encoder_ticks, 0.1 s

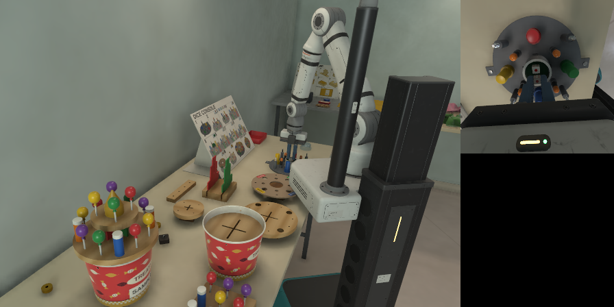R joints -18 31 137 -1 12 54, 393 107 59, 0 0 -100, -56 -83 0, 13. Torso joints 501. Base. Camera -905 660 642, 90 -19 -39, -19 -98 4
1843,2396,3612,2031,2183,2658,13,501,0,0,2048

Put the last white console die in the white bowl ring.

1843,2406,3611,2030,2174,2659,0,501,0,0,2048
